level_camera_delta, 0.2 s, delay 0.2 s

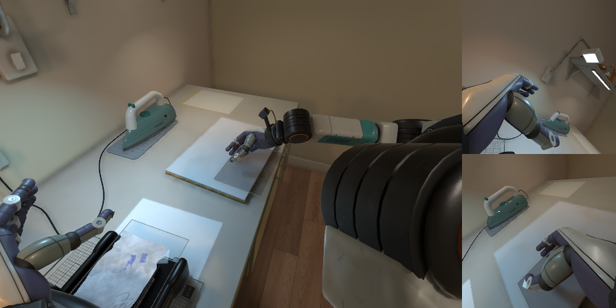R 7 442 557, -75 60 -28, -15 25 96, 51, tips 15 14 122, 21 82 123, 4 78 123, -12 76 119, -28 83 106. L -231 254 206, 16 15 98, 93 32 -20, 93, tips 15 10 122, 21 -103 119, 4 -105 123, -13 -106 119, -28 -102 98. Camera 521, 0 62 78, 100 -1 0

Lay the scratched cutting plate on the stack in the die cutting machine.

R546503521474518491478t500510500i500486500m500489500r500489500l500487502 L500500500
